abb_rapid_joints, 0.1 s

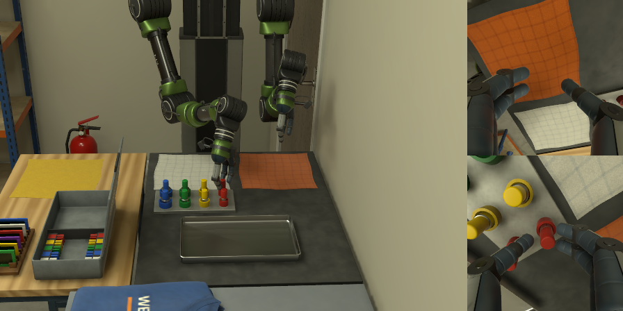R joints -31 25 91 -31 -94 -129, 577 20 882, -5 3 -100, -88 47 5, 27, tips 0 -23 146, 12 22 147, -12 22 146. L joints 6 5 140 18 -108 164, 443 225 983, 0 0 -100, 93 -38 0, 40, tips 0 29 146, 12 -28 147, -12 -28 147. Torso joints 577. Base. Camera 2279 -64 1868, -88 6 -46, 6 100 2
T_ROB_R: MoveAbsJ [-31.1,24.9,90.9,-31.0,-93.8,-129.2], vmax, fine, tool0;
T_ROB_R: g_MoveTo 27.5;
T_ROB_R: Set_thumb [0.0,-22.9,145.6];
T_ROB_R: Set_index [11.5,21.9,146.6];
T_ROB_R: Set_middle [-11.5,21.5,146.3];
T_ROB_L: MoveAbsJ [5.8,4.8,140.4,18.3,-107.5,163.6], vmax, fine, tool0;
T_ROB_L: g_MoveTo 39.6;
T_ROB_L: Set_thumb [0.0,29.0,145.9];
T_ROB_L: Set_index [11.5,-27.6,147.0];
T_ROB_L: Set_middle [-11.5,-27.8,146.9];
Set_torso [576.8];
Set_base [0.0,0.0,0.0];

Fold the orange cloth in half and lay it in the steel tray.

T_ROB_R: MoveAbsJ [-31.3,25.3,92.0,-31.0,-95.1,-130.1], vmax, fine, tool0;
T_ROB_R: g_MoveTo 30.4;
T_ROB_R: Set_thumb [0.0,-26.8,145.6];
T_ROB_R: Set_index [11.5,26.1,146.7];
T_ROB_R: Set_middle [-11.5,26.1,146.3];
T_ROB_L: MoveAbsJ [8.4,0.6,140.9,16.2,-103.6,164.1], vmax, fine, tool0;
T_ROB_L: g_MoveTo 47.0;
T_ROB_L: Set_thumb [0.0,34.2,145.9];
T_ROB_L: Set_index [11.5,-32.8,147.0];
T_ROB_L: Set_middle [-11.5,-32.9,146.9];
Set_base [-0.1,0.0,0.0];
